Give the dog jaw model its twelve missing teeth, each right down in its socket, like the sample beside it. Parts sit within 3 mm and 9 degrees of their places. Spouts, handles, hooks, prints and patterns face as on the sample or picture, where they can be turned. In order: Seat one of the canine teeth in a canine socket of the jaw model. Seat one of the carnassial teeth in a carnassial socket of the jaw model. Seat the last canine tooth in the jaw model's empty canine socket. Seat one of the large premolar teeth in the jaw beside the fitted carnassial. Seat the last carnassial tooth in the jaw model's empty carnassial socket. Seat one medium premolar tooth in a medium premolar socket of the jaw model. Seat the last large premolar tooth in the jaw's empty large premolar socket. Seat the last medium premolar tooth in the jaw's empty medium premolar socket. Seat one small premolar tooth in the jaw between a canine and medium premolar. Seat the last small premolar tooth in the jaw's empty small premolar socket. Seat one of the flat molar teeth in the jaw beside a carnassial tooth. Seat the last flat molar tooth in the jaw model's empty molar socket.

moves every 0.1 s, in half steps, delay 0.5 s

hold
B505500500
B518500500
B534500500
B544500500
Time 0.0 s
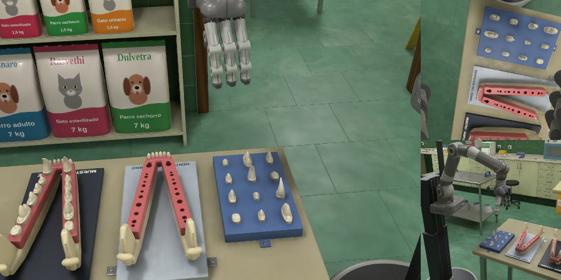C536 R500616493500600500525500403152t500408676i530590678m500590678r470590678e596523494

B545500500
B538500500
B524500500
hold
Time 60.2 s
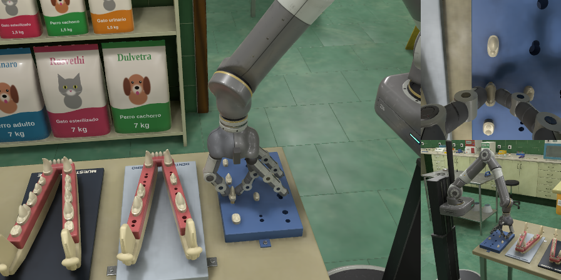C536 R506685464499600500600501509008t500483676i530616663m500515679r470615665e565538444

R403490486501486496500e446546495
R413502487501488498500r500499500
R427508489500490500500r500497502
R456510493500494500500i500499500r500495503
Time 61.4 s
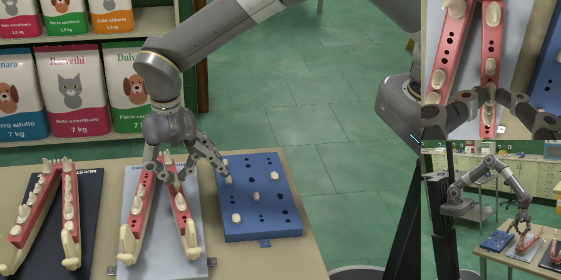C536 R474671460503600501597496525008t500484676i530605671m500515679r470607670e553549444

R500508500
R500510500
R500510500
R500512500
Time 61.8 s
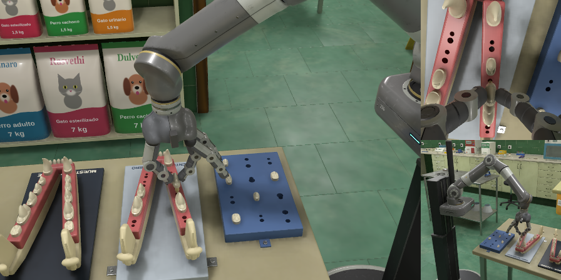C536 R474671460503600501597497525008t500484676i530605671m500515679r470605671e554548444

R500516500
R500516500
R500518500
R500500500
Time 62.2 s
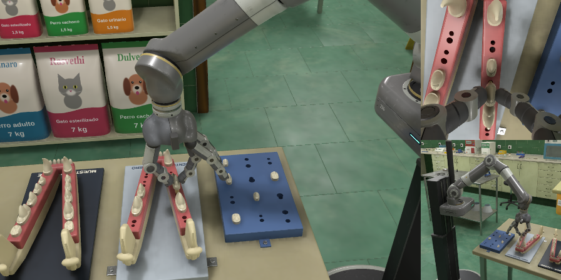C536 R474673460502600501597498525008t500484676i530605671m500515679r470605671e553549444

hold
hold
hold
hold
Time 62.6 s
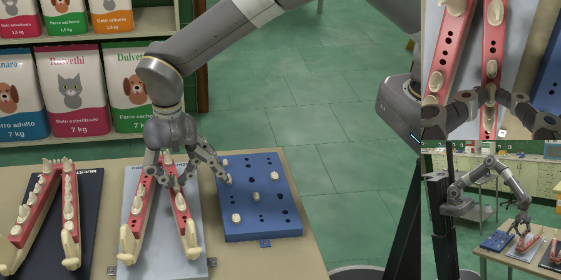C536 R474675460502600500597498525008t500484676i530605671m500515679r470605671e552550444

hold
Rt500506498i500499501m500489496r500500501
R500500500i500498501r500498501
R500504500i500497502r500497502
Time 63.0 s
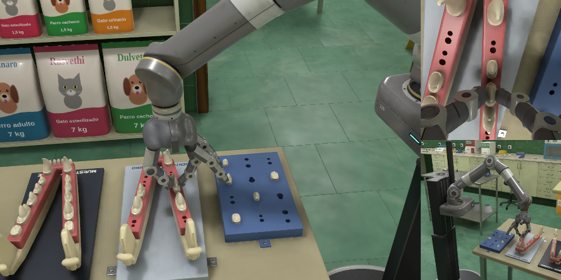C536 R474675460502600501597497525008t500484676i530605671m500515679r470605671e552550444

R500506500498500499500i500497502r500496502
R500508500i500497502
R500512500r500498501
R500514500
R502516501
R502518501
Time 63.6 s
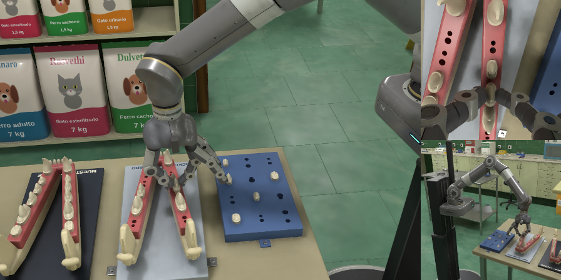C536 R474675460502600500597498525007t500484676i530603672m500514679r470603672e552550444

R500518500
R500518500
R500518500
R502518501
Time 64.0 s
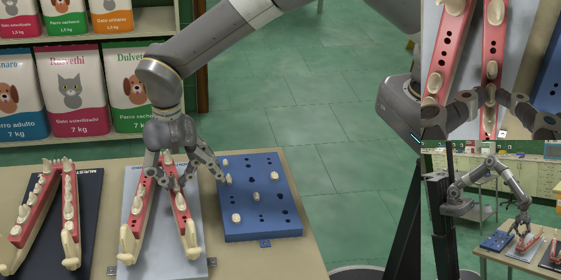C536 R474676460503600500597497525007t500484676i530601673m500514679r470601673e552550444

hold
hold
R500506500t500504499m500493498
R500498500t500501500m500498500
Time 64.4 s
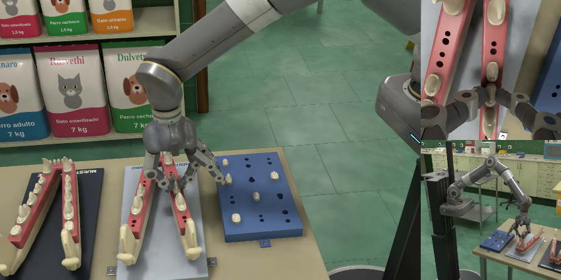C536 R474677460503600500597497525007t500484676i530601673m500514679r470601673e551551444

R500498500t500499500m500501500
R502496501t500498500m500502500
R502492501t500496499m500503499
R500486500t500495499i500503498m500505499r500503498
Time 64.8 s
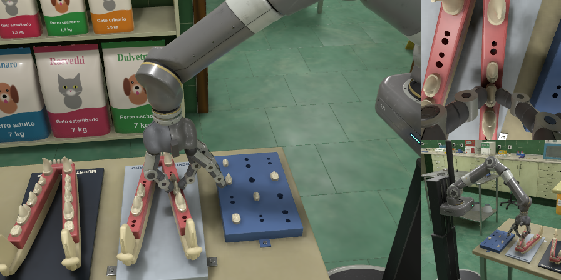C536 R474678460503600500597497525007t500484676i530601673m500514679r470601673e551552444

R502474501i500513492m500504499r500513492
R506466502i500516490m500502500r500515491
R521468513500504500500t500499500i500516489r500514491
R537476525499506502500i500512491r500511492
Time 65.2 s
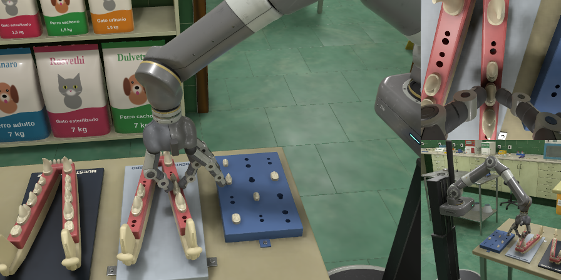C536 R474677460503600500597497525011t500482677i530601673m500516679r470601673e551551444

R552488538500508503500i500508493r500509493
R564500545502510501500i500506495r500507494
R570512548500510500500
R570522545500510500500r500502498
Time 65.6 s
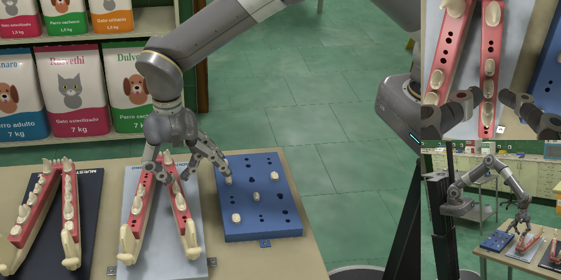C536 R475671461503600500597497525019t500478676i530613666m500520678r470613666e553548445

R568534547500510500500
R564544545500510500500
R548550534500508500500
R531552522
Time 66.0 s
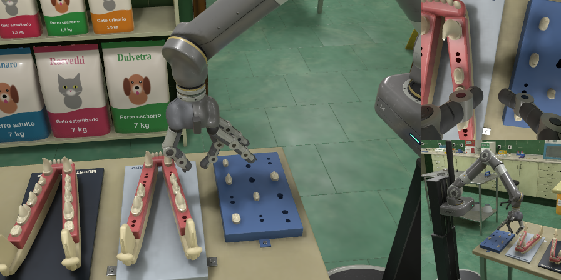C536 R487669469501600500598499518019t500478676i530624658m500520678r470623658e560540447

R515546510502502501500
R506536502
R501522498
R498512499
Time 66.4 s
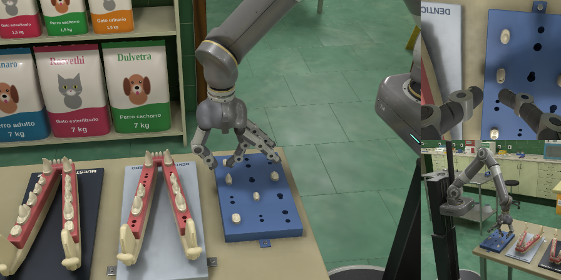C536 R502677479500600499599500511019t500478676i530625657m500520678r470624657e563536451

hold
R500502500
hold
hold
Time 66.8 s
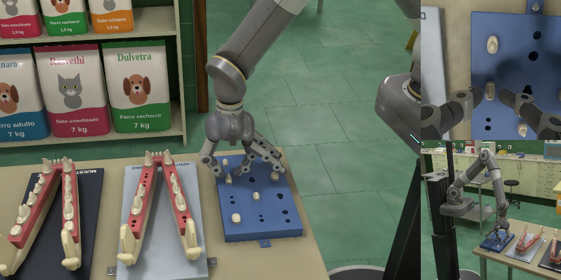C536 R505687481500600500600500509019t500478676i530625657m500520678r470624657e559539452

Rt500504500m500495500
Rt500505500m500494500
Rt500505500m500494500
Rt500505500m500494500
Rt500505500m500494500
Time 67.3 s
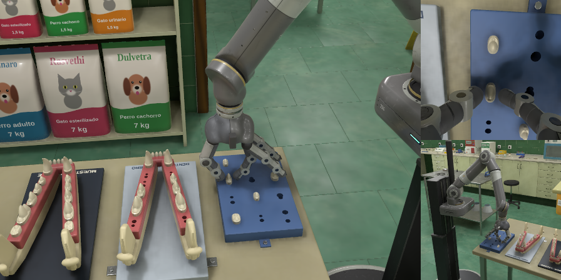C536 R505688480499600500600501509019t500478676i530625657m500520678r470624657e558540452

Rt500505500m500494500
Rt500502499i500499501m500496498r500500501
Rt500503498i500494505m500493496r500496504
R500500500i500493506r500493506
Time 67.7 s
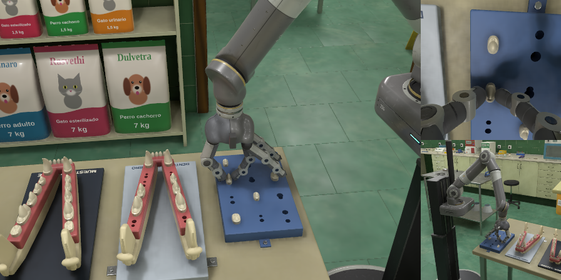C536 R505688480499600500600501509009t500482676i530625657m500514678r470624657e558540452

R499494502t500506498i500493506m500491497r500493506
R500484500i500492506r500492506
R500472500i500492506r500492506
R497458500e523478507
